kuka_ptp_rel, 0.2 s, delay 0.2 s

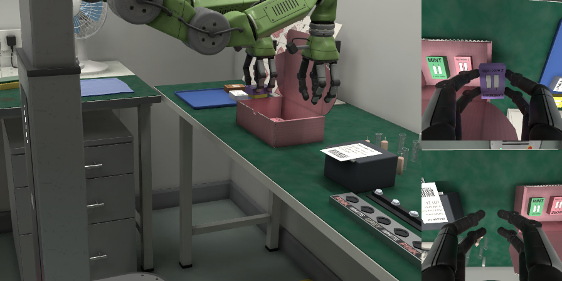R joints 2 -13 65 60 59 -147 -34, 497 -210 912, 0 0 -100, -2 100 0, 21, tips 19 -19 147, 18 18 146, -18 18 147, -18 -18 146. L joints -11 -16 80 32 40 -118 -37, 502 115 860, 0 0 -100, -3 100 0, 40, tips 19 28 146, 18 -27 146, -18 -25 146, -18 30 146. Torso joints 734. Base. Camera -285 -1436 1281, 36 88 -32, 93 -37 2

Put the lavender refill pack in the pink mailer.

R: GRIP(21.4)
L: PTP_REL {A1 -5.59, A2 6.34, A3 -3.56, A4 -3.86, A5 -0.87, A6 1.61, A7 4.71}
L: GRIP(25.0)
